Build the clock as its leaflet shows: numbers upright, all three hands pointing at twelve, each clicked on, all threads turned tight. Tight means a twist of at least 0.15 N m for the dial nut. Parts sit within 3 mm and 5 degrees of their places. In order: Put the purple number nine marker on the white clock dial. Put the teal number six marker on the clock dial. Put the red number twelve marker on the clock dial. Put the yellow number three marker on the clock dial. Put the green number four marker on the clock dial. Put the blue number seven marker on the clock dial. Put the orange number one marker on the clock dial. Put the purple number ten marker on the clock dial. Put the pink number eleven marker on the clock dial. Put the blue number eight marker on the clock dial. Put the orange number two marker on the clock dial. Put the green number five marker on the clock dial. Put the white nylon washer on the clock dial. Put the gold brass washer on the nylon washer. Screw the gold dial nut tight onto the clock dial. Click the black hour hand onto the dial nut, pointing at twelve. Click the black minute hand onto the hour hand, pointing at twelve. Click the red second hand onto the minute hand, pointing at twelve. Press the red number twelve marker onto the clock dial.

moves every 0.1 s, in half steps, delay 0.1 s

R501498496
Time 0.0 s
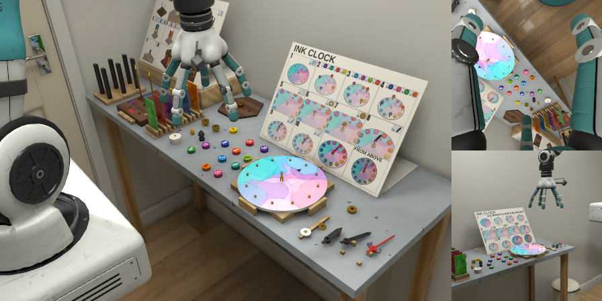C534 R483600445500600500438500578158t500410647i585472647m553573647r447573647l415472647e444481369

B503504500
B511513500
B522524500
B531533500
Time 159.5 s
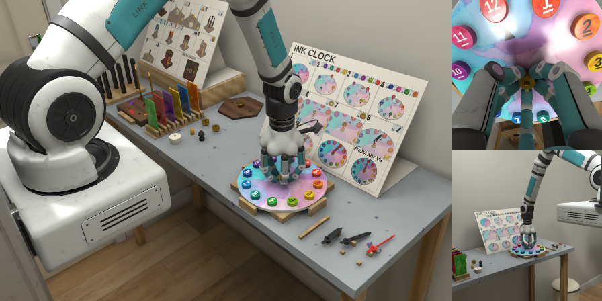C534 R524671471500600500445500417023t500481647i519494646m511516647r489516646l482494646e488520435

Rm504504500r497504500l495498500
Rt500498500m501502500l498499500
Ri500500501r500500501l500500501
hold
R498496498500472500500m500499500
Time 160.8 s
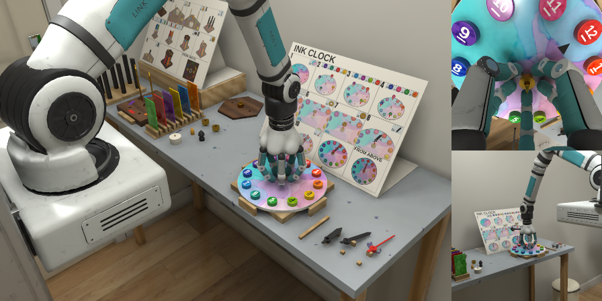C534 R524671472500600500567500425031t500476646i522493647m514519646r486519647l478493647e488520435

R500498498500396500500
R500498498500396500500
R498498498500396500500
R498498498500396500500
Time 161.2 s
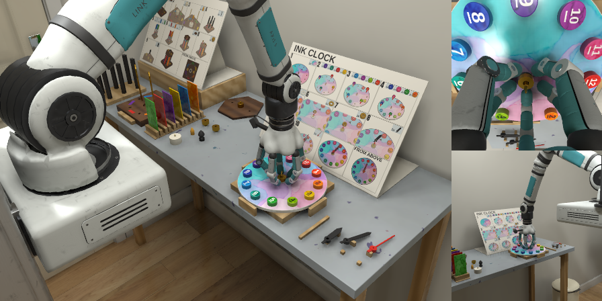C534 R524671472500600500600500494031t500476646i522493647m514519646r486519647l478493647e488520435

R500498498500396500500
R501498496500396500500
R501498496500396500500
R498498498500396500500
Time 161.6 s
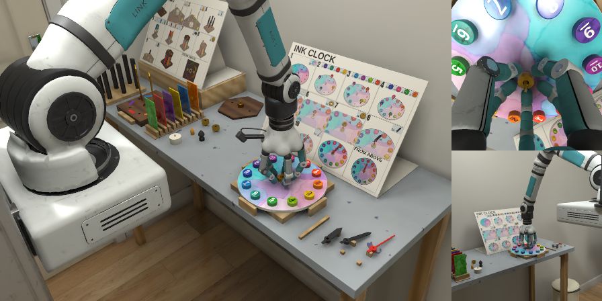C534 R524671471501600500575500566031t500476646i522493647m514519646r486519647l478493647e488520435

R498498498500396500500
R498498498500396500500
R500500498500396500500
R500500498500396500500
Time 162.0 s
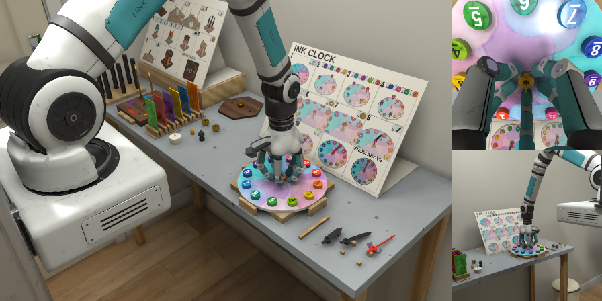C534 R524671472501600500507500600031t500476646i522493647m514519646r486519647l478493647e488520435

R500498498500396500500
R500496498500396500500
R498498498500394500500
R499500496500394500500
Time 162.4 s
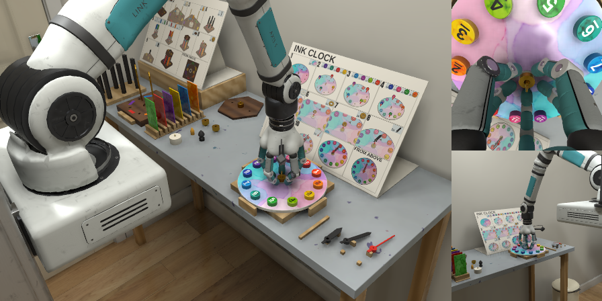C534 R524671472500600500434500576031t500476646i522493647m514519646r486519647l478493647e488520435

R499500496500396500500i499500500l501500500
R500500498500424500500t500503501i495501500m498498501r503496500l504502500
R500500498500466500500t500507501i492502500m496495501r505494500l507503500
R500500498500492500500t500510500i494501500m494492500r506491500l507503500
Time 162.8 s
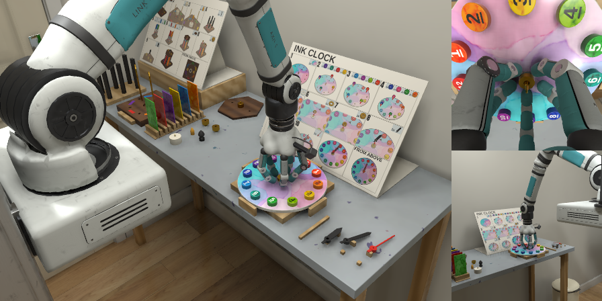C534 R524671472500600500402500522029t500477647i520494647m514518647r487517647l479493647e488520435

Rt500506499i494502499m496495499r504495499
Rt500501499i499500499m496495499r501499499l506502499
Rt500506497i491503496m496494496r504493496l507502496
Rt500512494i483505491m491487491r510486491l514504491
Rt500518490i476508485m486481485r514480485l521507485
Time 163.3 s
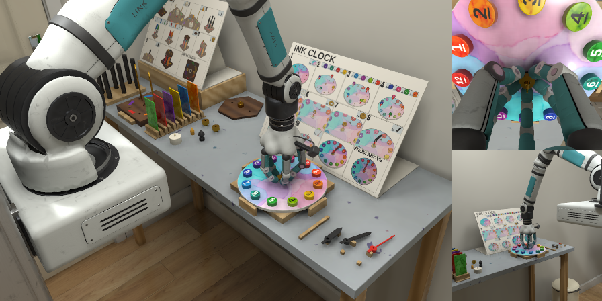C534 R524671471500600500402500520018t500483647i516495647m510514647r491513647l485495647e488520435

R498500498500528500500i476508484l521507485
R498500498500572500500r513480485
R498500498500600500500i478508485m488481486l520507487
R498500498500606500500
